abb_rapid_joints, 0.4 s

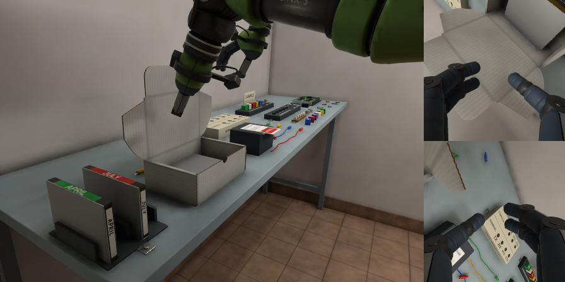R joints 2 6 107 12 -106 16, 602 -211 262, 72 0 -69, 66 -31 68, 24, tips 0 -21 146, 12 20 147, -12 20 147. L joints -13 -7 111 -8 -80 -46, 538 77 222, 63 -52 -58, -10 69 -72, 36, tips 0 27 145, 12 -26 146, -12 -26 146. Torso joints 843. Camera 171 544 315, 51 -81 -30, -84 -54 1
T_ROB_R: MoveAbsJ [1.6,6.0,107.2,12.1,-105.6,16.1], vmax, fine, tool0;
T_ROB_R: g_MoveTo 24.4;
T_ROB_R: Set_thumb [0.0,-21.1,145.6];
T_ROB_R: Set_index [11.5,20.4,147.0];
T_ROB_R: Set_middle [-11.5,20.4,147.0];
T_ROB_L: MoveAbsJ [-13.5,-7.3,111.1,-8.4,-80.2,-45.6], vmax, fine, tool0;
T_ROB_L: g_MoveTo 35.8;
T_ROB_L: Set_thumb [0.0,26.6,145.5];
T_ROB_L: Set_index [11.5,-26.2,146.2];
T_ROB_L: Set_middle [-11.5,-26.4,146.2];
Set_torso [843.3];

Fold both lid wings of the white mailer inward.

T_ROB_R: MoveAbsJ [-0.2,4.9,108.1,11.8,-104.1,17.5], vmax, fine, tool0;
T_ROB_R: g_MoveTo 24.5;
T_ROB_R: Set_thumb [0.0,-21.4,145.1];
T_ROB_R: Set_index [11.5,21.0,146.6];
T_ROB_R: Set_middle [-11.5,21.0,146.6];
T_ROB_L: MoveAbsJ [-11.2,-1.9,108.8,0.3,-92.9,-11.0], vmax, fine, tool0;
T_ROB_L: g_MoveTo 27.8;
T_ROB_L: Set_thumb [0.0,21.0,145.0];
T_ROB_L: Set_index [11.5,-22.1,146.2];
T_ROB_L: Set_middle [-11.5,-22.2,146.1];
